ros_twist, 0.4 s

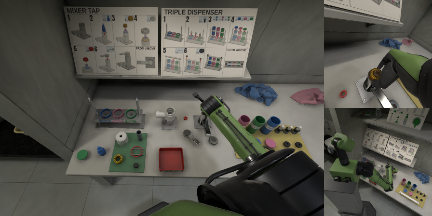R 455 -455 119, 24 5 -97, 19 -98 0, 22, tips 15 21 124, 15 72 125, 7 43 74, -10 40 66. Base. Head -25 53. Camera 116 -32 787, 55 -25 -80, -42 -91 0

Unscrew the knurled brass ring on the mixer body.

twist: {linear: {x: 0.004, y: 0.001, z: 0.002}, angular: {x: -0.17, y: 0.54, z: 0.51}}
gripper: {position: 0.004}
thumb: {thumb_x: 0.003, thumb_y: 0.030, thumb_z: -0.007}
index: {index_x: 0.005, index_y: -0.028, index_z: -0.007}
middle: {middle_x: 0.000, middle_y: 0.000, middle_z: -0.008}
ring: {ring_x: 0.000, ring_y: 0.000, ring_z: -0.005}
cmd_vel: {linear: {x: 0.000, y: 0.000}, angular: {z: 0.000}}
head: {pan: 0.00, tilt: 0.00}
